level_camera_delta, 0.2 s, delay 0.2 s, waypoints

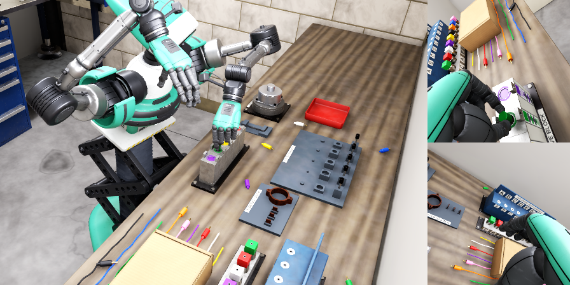R -53 505 933, 0 100 0, 78 0 -62, 96, tips 15 -12 123, 21 106 124, 4 106 125, -13 107 122, -28 104 102. L 68 747 1060, 0 100 0, 28 0 96, 3, tips 15 -34 124, 16 -59 125, 7 -45 63, -10 -42 56, -22 -42 51. Base. Camera 1744, 4 57 82, 100 -7 0

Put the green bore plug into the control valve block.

R500500500t500500500 L501511501500500500497t501488497i501512495m500500500r500500500l501501501 B500499500
